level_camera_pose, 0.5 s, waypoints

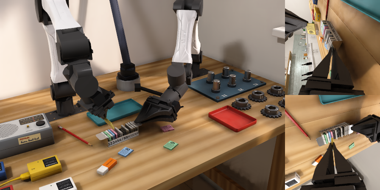R -131 457 812, 41 90 15, 73 -42 54, 5. L -29 516 874, -60 40 -70, 28 92 28, 6. Camera 1347, -1 44 90, 100 3 0
R467614453541590515573458554005 L493629469440540430528592528006

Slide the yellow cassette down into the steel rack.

R475614458509600496582495558000 L493629469440540431527592529003
